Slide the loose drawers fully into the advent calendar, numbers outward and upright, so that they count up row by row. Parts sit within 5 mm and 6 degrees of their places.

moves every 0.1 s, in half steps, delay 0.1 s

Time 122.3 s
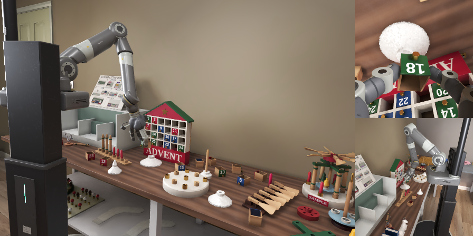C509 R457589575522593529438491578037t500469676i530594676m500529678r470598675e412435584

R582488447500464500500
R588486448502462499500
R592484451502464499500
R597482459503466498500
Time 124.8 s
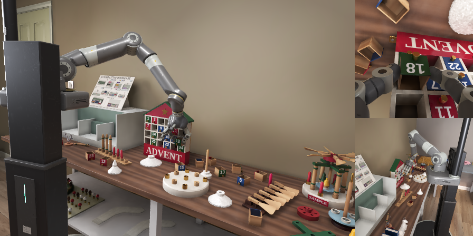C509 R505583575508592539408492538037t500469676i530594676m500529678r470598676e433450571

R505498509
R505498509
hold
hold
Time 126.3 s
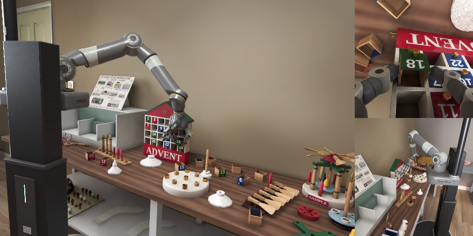C509 R506583576508592539408492538050t500462676i530600673m500536678r470604672e433451572

Ri500514491r500514490
R498500497i500512491r500508493
R488500481i500505496r500505496
R477500467i500509492r500504496e498492497
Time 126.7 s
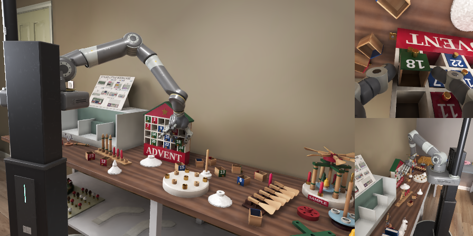C509 R505583575508592539408492538054t500461676i530620662m500538678r470620661e433450571

R470500462i500505496
R467500469503498498500r500505496
R469500484508496498500
R471502502510494496500i500501499r500503497
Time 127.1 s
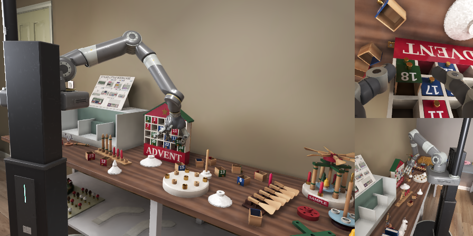C509 R499583568509591541408492538054t500461676i530624658m500538678r470623658e433447569

R476502515510494496500
R483500522510496496500
R502498529
R518498536
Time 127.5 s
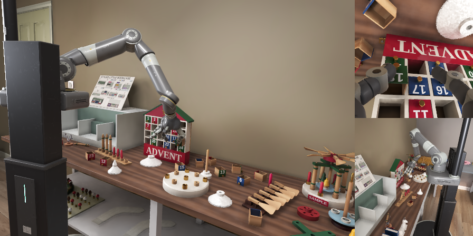C509 R495583572510587548406492534054t500461676i530623658m500538678r470625657e433446568

R521498539
R520498532
R514498522
R508500514
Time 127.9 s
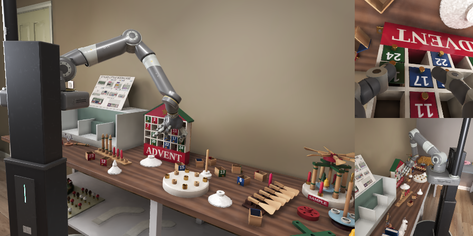C509 R500582579510587548406492534054t500461676i530623658m500538678r470625657e432447570

hold
hold
R482492497498500501500t500495500m500503500
R459484495494502501500t500493500m500504500
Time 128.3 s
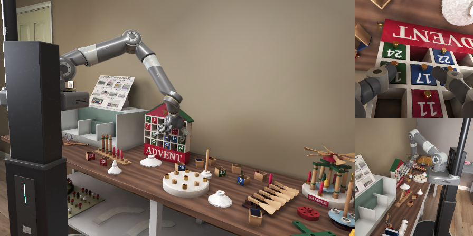C509 R500582580510588547406492534053t500461676i530623658m500538678r470625657e431446571

R434474500488506503500t500495500
R419464513484508505500t500498500
R410458522483508506500
R406456527482508509500
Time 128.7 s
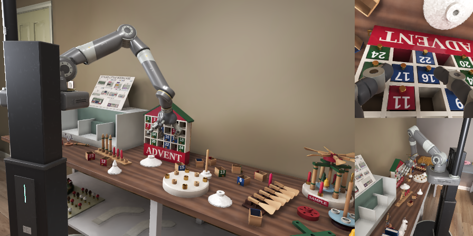C509 R482575582509592537409493540062t500456676i530623658m500541678r470625657e417434578

R406454530482508509500
R405452533482508509500
R405454533482508509500
R406454534480510510500e393460524
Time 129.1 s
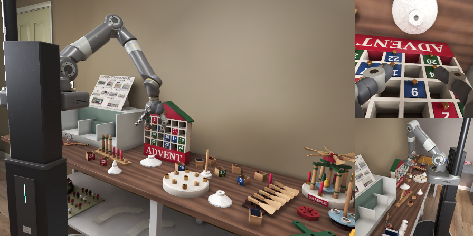C509 R462565588506597525412494547062t500456676i530623658m500541678r470625657e396422583

R404456535481510512500e393468521
R404460535483510510500
R403466534485510509500
R401468533485510509500
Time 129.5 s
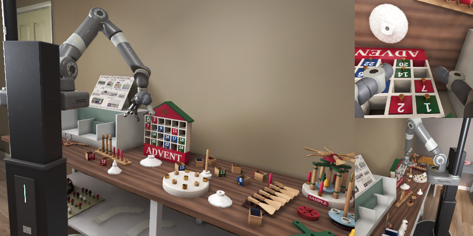C509 R441556595501599513416494554062t500456676i530623658m500541678r470625657e373415585

R399474531485510509500
R398478532485512509500
R396484529486512508500
R397488528489512509500
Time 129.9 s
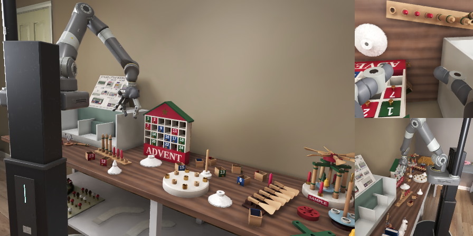C509 R418551602496600502422495562062t500456676i530623658m500541678r470625657e354411583

R396492526489512509500
R396496526491512508500
R395500524493514507500
R396502522494514509500
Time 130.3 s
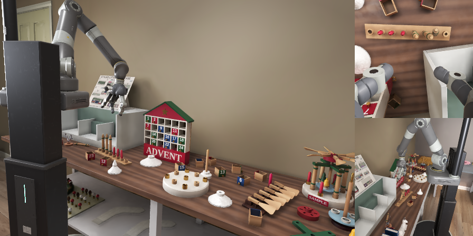C509 R395550608491599496429496570062t500456676i530623658m500541678r470625657e340410579

R396506522494514509500
R397510523494514509500
R396512522495514508500
R395514520496514505500
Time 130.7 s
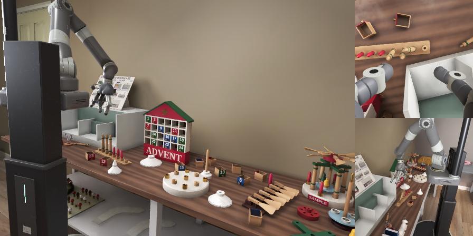C509 R374552612486599493436496577062t500456676i530623658m500541678r470625657e330411575

R396518517496514505500
R397520519497514507500
R398522521497514507500
R397524519497516507500
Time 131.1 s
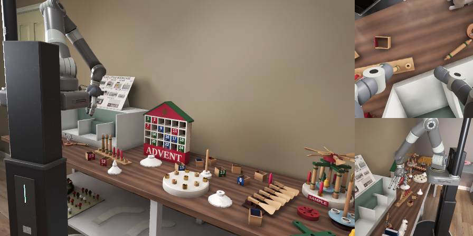C509 R348556616481598491446497584062t500456676i530623658m500541678r470625657e322413573

R397524519499516506500
R399524522499516506500
R400528524497516507500
R403530525497516507500
